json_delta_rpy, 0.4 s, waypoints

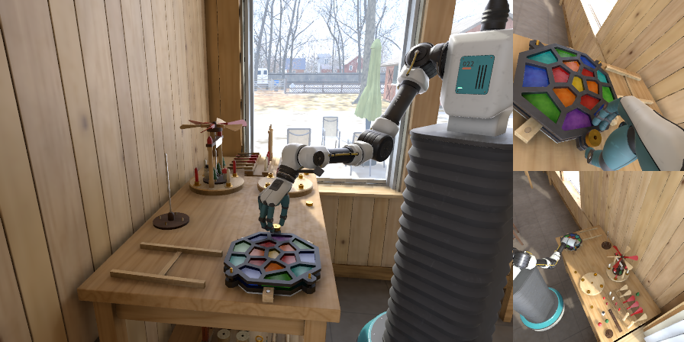R 594 -282 56, 0 0 -100, 99 10 0, 37, tips 15 21 125, 23 73 126, 6 73 126, -10 40 66, -21 39 59. Base. Camera 1182 373 489, -59 -75 -29, -79 62 0

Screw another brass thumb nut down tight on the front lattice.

{"arm": {"position": {"x": -25.3, "y": -20.8, "z": 20.1}, "rotation": {"roll": 0.1, "pitch": 0.0, "yaw": -9.1}, "grip": 0.45, "thumb": {"thumb_x": 0.2, "thumb_y": -4.2, "thumb_z": -0.1}, "index": {"index_x": 0.0, "index_y": 3.7, "index_z": -0.1}, "middle": {"middle_x": 0.0, "middle_y": 3.6, "middle_z": 0.0}, "ring": {"ring_x": -0.1, "ring_y": 0.6, "ring_z": -0.8}, "little": {"little_x": -0.2, "little_y": 0.4, "little_z": -0.4}}, "base": {"forward": -0.2, "left": -0.1, "turn_left": 0.0}}
